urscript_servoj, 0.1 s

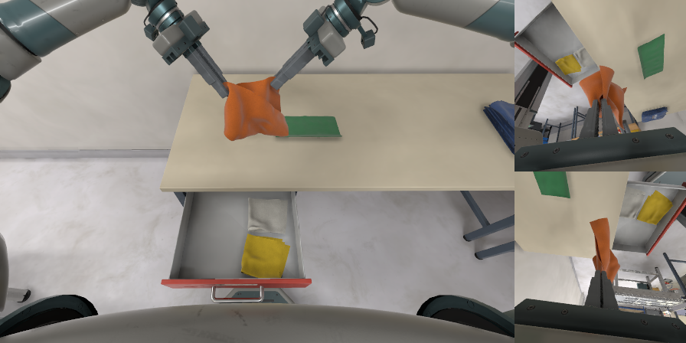R joints 101 40 -92 101 119 -58 -31, 617 -48 1197, 3 64 -77, -100 5 0, 2. L joints 92 37 -81 89 124 -80 -60, 606 83 1181, -23 -58 -78, 93 -37 1, 7. Torso joints 794. Base. Head 0 55. Camera 129 1 1508, 57 0 -82, 0 -100 0
servoj([1.7635, 0.7007, -1.6060, 1.7629, 2.0693, -1.0191, -0.5489]) # right
rq_move(251) # right
servoj([1.5993, 0.6509, -1.4065, 1.5549, 2.1690, -1.3964, -1.0471]) # left
rq_move(240) # left
set_torso([0.794])
set_base([0.000, 0.000, 0.0000])
set_head([0.0006, 0.9594])

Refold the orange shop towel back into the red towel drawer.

servoj([1.7786, 0.6899, -1.6110, 1.7576, 2.0646, -1.0420, -0.5444]) # right
rq_move(254) # right
servoj([1.5875, 0.6633, -1.4012, 1.5655, 2.1733, -1.3737, -1.0311]) # left
rq_move(204) # left
set_base([0.000, 0.000, 0.0002])
